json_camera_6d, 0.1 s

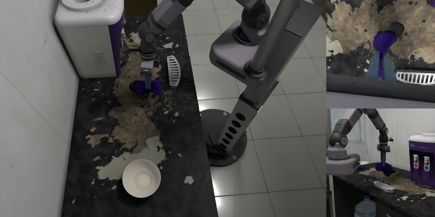R -66 -108 1059, -4 59 80, 8 -80 60, 9. Camera 989, 0 -51 -86
{"arm": {"position": [-0.066, -0.108, 1.059], "rotation": [-0.996, -0.088, 0.011, 0.077, -0.799, 0.596], "gripper": 0.009}}

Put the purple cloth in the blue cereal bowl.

{"arm": {"position": [-0.064, -0.064, 1.026], "rotation": [-0.987, -0.155, 0.039, 0.143, -0.754, 0.641], "gripper": 0.004}}
